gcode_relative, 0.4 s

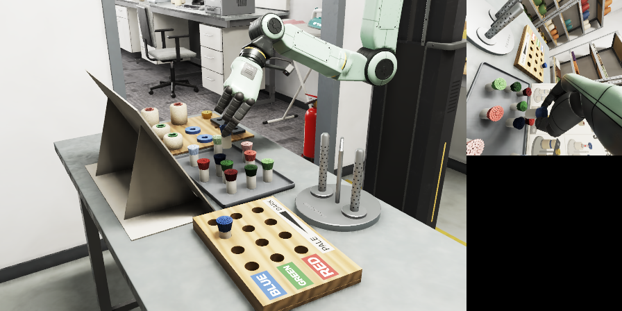R 549 -74 140, 37 -31 -87, 65 76 1, 11, tips 19 35 148, 21 77 150, 8 53 78, -13 49 70. Camera 1148 751 504, -55 -74 -40, -79 61 -2

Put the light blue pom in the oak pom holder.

G91 G1 X50.5 Y75.3 Z15.0 A0.1 B-0.5 C3.9 S0.0
M100 (middle) 0.1 1.1 -1.6
M100 (ring) -1.0 2.3 -2.5
